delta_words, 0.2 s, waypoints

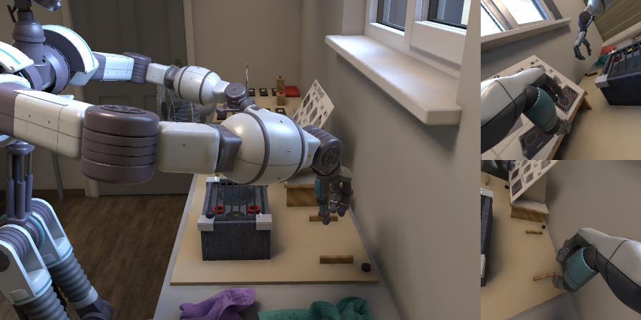R 221 560 1041, 2 100 3, 64 -4 76, 36, tips 21 30 153, 34 86 155, 9 86 155. L 92 554 1548, 31 88 -35, -57 47 67, 58, tips 22 -18 153, 34 -97 155, 9 -97 155. Base. Camera 1588, -1 37 93, 100 3 0

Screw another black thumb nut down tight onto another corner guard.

R right 44 down 38 near 11 ccw 5 tipright 1 open 1t500500500 L right 0 tipaway 0 close 1t500500500i500500500 B500500500
